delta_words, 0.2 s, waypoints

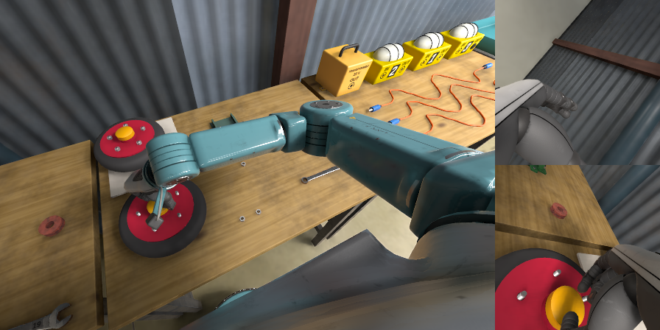R -217 448 216, 1 100 0, -94 1 34, 18, tips 17 23 107, 17 68 108, 6 44 74. L -552 -97 72, -34 -2 94, 90 26 34, 96, tips 15 12 123, 21 -106 124, 4 -106 125. Base. Head -25 54. Camera 534, 0 81 59, 100 0 0

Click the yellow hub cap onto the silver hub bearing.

R down 1 close 9t500505499i501496499m501500498 L right 1 down 1 tipaway 0 B500501500 E502500
